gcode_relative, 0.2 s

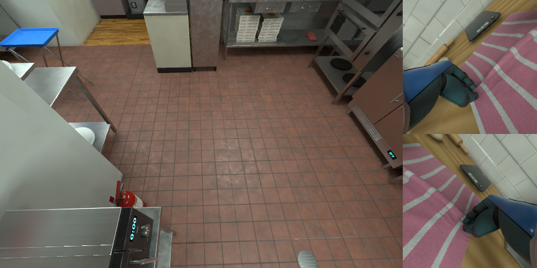R 601 -113 16, 2 1 -100, 98 19 2, 0, tips 14 38 124, 21 52 125, 4 55 125. L 555 125 15, 2 1 -100, -98 -19 -2, 4, tips 16 -32 123, 21 -50 124, 3 -53 125. Base. Camera -1513 673 838, 1 56 -83, 100 -3 -1

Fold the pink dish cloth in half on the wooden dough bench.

T1 G91 G1 X-0.1 Y-0.4 Z8.8 A0.0 B0.0 C0.0 S44.5
T1 M100 (thumb) 0.4 -5.9 -0.4
T1 M100 (index) -1.1 4.4 -1.2
T1 M100 (middle) 1.3 6.9 -0.1
T2 G91 G1 X0.5 Y0.4 Z2.3 A0.0 B0.0 C0.0 S33.9
T2 M100 (thumb) -0.2 3.8 0.7
T2 M100 (index) -1.2 -6.7 -1.1
T2 M100 (middle) 0.6 -4.5 -0.5
